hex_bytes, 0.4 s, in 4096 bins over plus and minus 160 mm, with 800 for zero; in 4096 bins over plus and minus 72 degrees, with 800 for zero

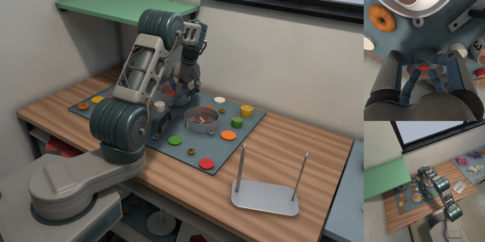R 12 586 1124, -14 94 32, -91 -24 33, 36, tips 0 -28 156, 27 0 156, 0 27 156, -27 0 156. Base. Camera 667, 1 55 84, 100 -2 0

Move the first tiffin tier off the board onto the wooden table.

82C7E78CC803805800BA5800800800800800800800800800800800800800800800
